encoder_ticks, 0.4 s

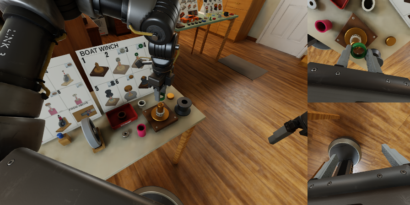R joints 127 52 -107 134 -84 25 170, 391 -324 939, 0 0 -100, 0 -100 0, 110. L joints 122 15 -112 107 -69 25 77, 488 112 922, 1 0 -100, 97 -24 0, 38. Torso joints 593. Base. Head 18 48. Camera 125 24 1287, 64 21 -74, 31 -95 0
3497,2636,830,3568,1095,2335,3981,110,3431,2218,778,3268,1266,2331,2926,38,593,0,0,2048,2252,2594

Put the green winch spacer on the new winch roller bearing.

3497,2637,831,3570,1095,2335,3982,110,3415,2212,782,3296,1278,2311,2963,0,593,0,0,2048,2252,2594
